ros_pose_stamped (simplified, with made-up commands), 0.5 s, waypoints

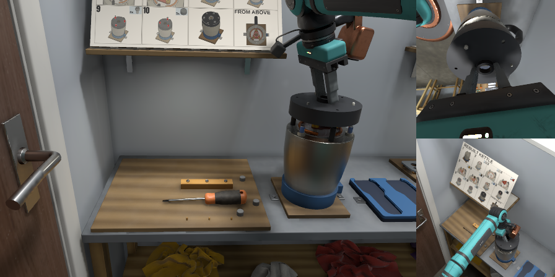R 473 85 277, 16 -31 -94, 88 47 0, 36. Base. Camera -226 185 451, 89 22 -41, 25 -97 3
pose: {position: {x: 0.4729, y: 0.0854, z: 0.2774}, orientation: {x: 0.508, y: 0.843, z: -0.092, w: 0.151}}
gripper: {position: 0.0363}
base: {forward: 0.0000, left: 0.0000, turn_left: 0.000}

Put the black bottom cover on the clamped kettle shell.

pose: {position: {x: 0.4728, y: 0.0857, z: 0.2548}, orientation: {x: 0.508, y: 0.843, z: -0.092, w: 0.151}}
gripper: {position: 0.0275}
